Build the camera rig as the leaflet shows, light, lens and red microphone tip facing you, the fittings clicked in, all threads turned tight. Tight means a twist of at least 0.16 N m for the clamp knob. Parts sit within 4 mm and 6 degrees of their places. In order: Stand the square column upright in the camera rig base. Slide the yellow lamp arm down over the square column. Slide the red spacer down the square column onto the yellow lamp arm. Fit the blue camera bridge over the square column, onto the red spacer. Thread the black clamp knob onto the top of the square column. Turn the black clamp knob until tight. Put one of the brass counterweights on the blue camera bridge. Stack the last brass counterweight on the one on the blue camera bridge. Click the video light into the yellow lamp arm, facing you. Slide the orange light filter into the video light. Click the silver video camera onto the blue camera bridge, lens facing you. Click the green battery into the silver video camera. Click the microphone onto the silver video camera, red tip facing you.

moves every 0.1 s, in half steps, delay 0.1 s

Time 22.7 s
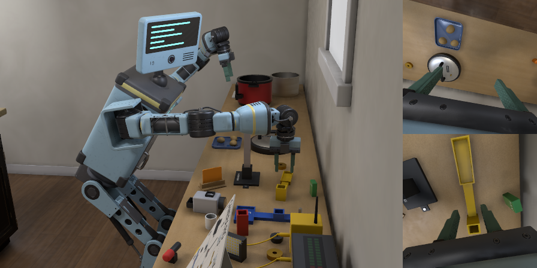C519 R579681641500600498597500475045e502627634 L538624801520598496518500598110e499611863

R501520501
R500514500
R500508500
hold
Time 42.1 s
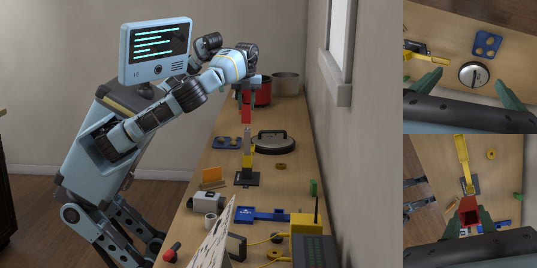C519 R546625667500600500599500484035e493595616 L527624750520598496516500599110e488611812

hold
R503512500500502500500
R506524503499502499500
R506528503
R501526501500502500500
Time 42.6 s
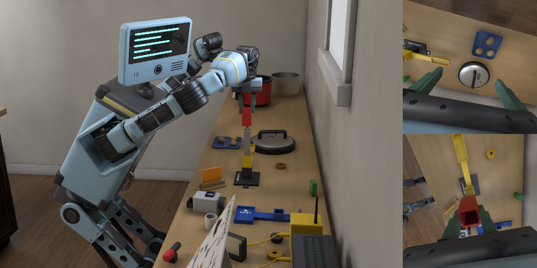C519 R547629667501600499599499483035e494597616 L527624750520598496516500599110e488611812

R501522499e501504493
R501518499
R500514500
R499512501
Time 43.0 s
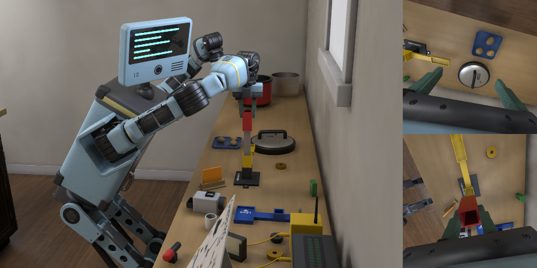C519 R547633667500600500598500483035e494598614 L527624750520598496516500599110e488611812

R500508500
R500506500
hold
hold
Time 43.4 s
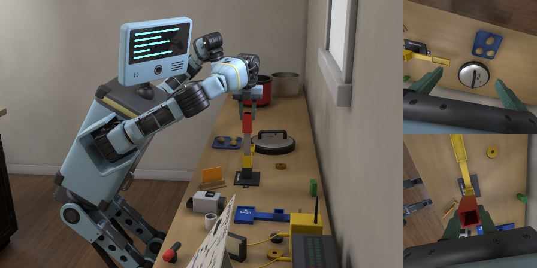C519 R547635667500600500598500483035e495599613 L527624750520598496516500599110e488611812

hold
R500514500
R500532500
R501548499
R501556499
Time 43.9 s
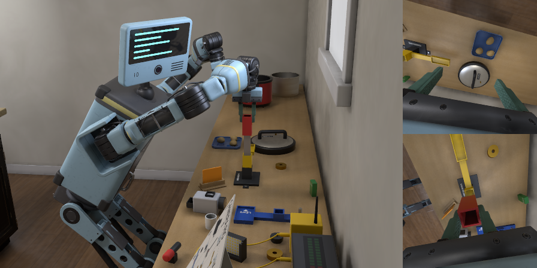C519 R547639667501600499598499483035e495601612 L527624750520598496516500599110e488611812

R499558499
R499556499e507518487
R500548500
R500538500
